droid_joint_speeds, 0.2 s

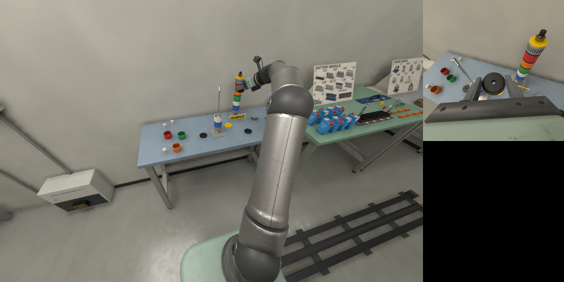R joints 32 35 1 65 52 57 104, 723 -244 1061, 73 34 -60, 42 -91 -1, 52. Torso joints 380. Base. Camera 12 128 1396, 70 -20 -69, -27 -96 0

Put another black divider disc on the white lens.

[-0.28, -0.16, -0.06, -0.12, -0.16, 0.00, 0.43, 0.62, 0.000, 0.000, 0.000, 0.00]
